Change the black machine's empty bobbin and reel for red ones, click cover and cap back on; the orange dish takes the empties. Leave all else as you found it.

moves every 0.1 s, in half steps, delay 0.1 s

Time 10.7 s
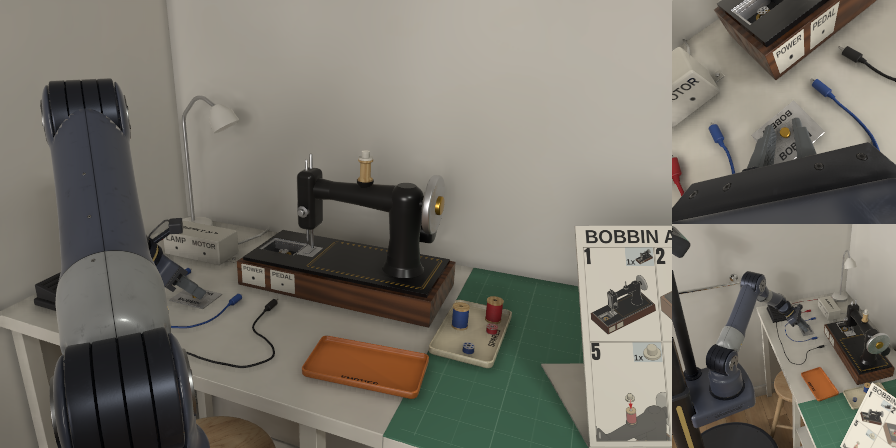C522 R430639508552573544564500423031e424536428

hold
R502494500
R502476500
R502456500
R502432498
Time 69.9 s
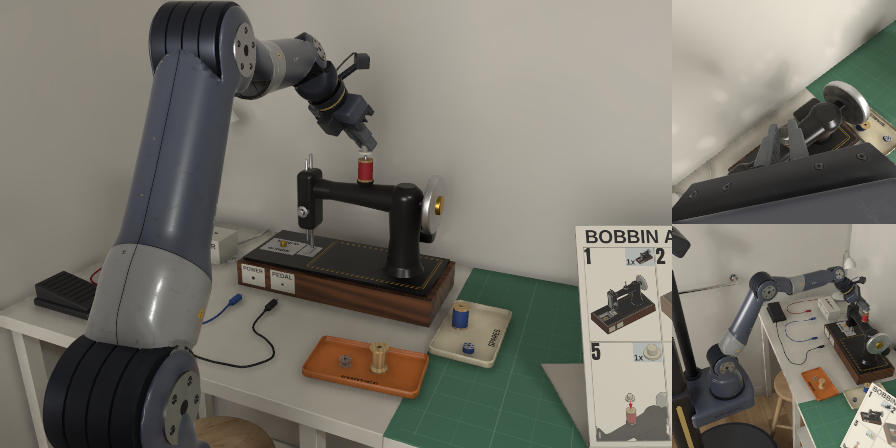C522 R516565519551572547568500426015e466514410

R502500498
R502504498
R500508498
R500510498
R499510496
R501508496
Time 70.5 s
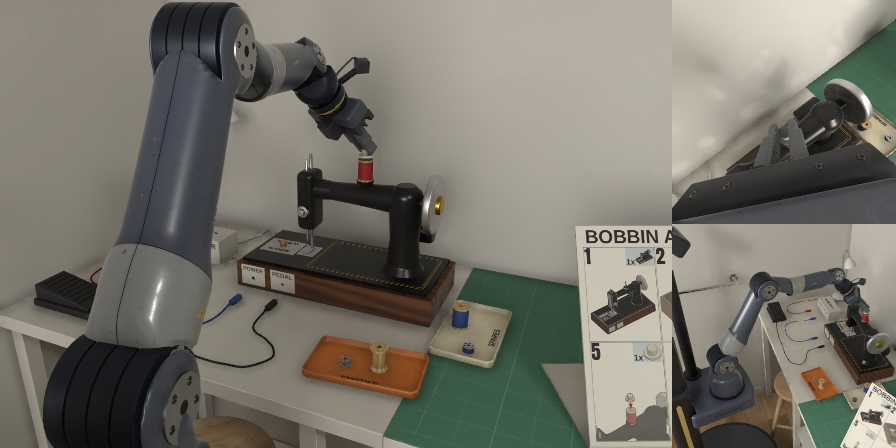C522 R516567519551572547568500427015e466514410

R502508498
R502512498
R502516498
R502520498
R502524498
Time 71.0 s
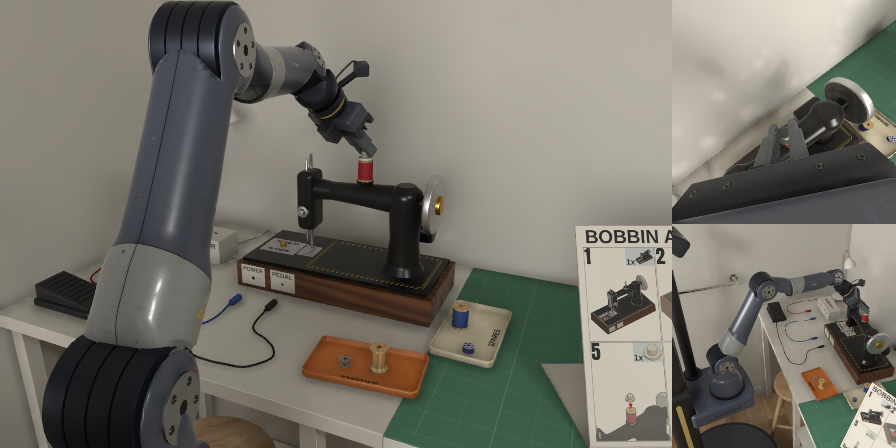C522 R516568519552571548568501427015e466514410

R502528498
R502500498498500502500
R502500498496500503500
hold
hold
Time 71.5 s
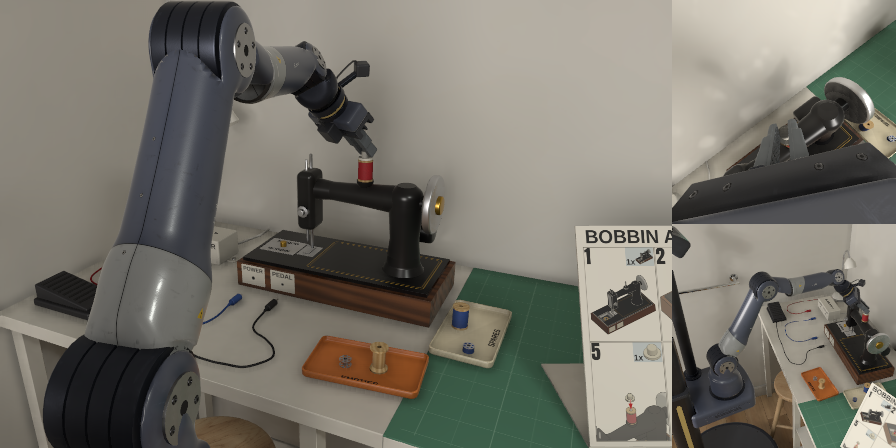C522 R516568519551571548568500427015e466514410

hold
hold
R500498498498500500500
R500494498
hold
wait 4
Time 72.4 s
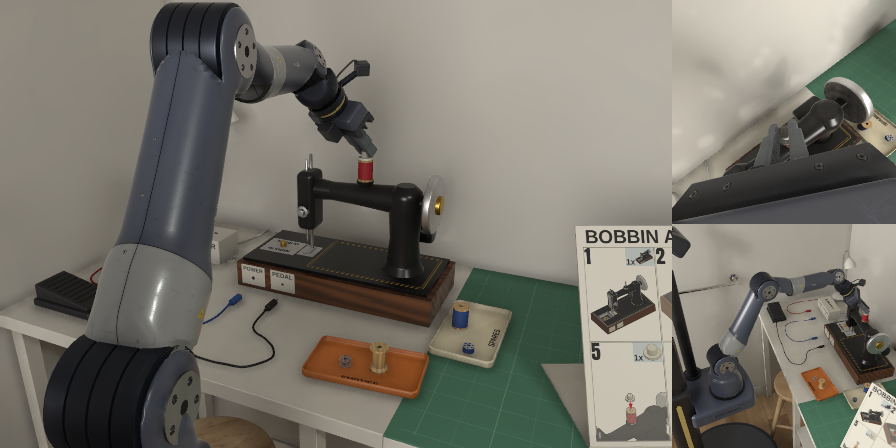C522 R516568519551572547568500427015e466514410

R500498498
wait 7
R500498498500500500528
hold
hold
hold
